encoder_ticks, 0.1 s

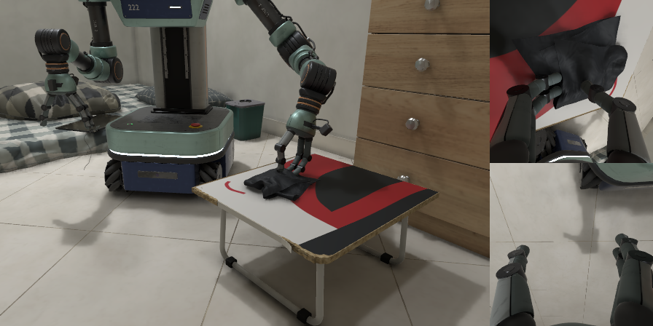R joints -13 0 128 0 -115 -90, 328 -238 297, 0 0 -100, 0 100 0, 126, tips 0 -75 146, 12 74 147, -12 74 147. L joints 1 41 81 61 -69 127, 486 435 238, 30 -28 -91, 66 -62 41, 29, tips 0 24 145, 12 -23 146, -12 -22 146. Torso joints 194. Camera 1352 424 559, -94 -10 -34, -11 99 0
1904,2049,3504,2049,739,1025,126,0,-75,146,12,74,147,-12,74,147,2063,2518,2974,2741,1261,3490,29,0,24,145,12,-23,146,-12,-22,146,194

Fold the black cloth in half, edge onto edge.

1904,2049,3504,2049,739,1025,126,0,-75,146,12,74,147,-12,74,147,2117,2466,2972,2597,1158,3530,30,0,24,145,12,-23,147,-12,-23,147,194
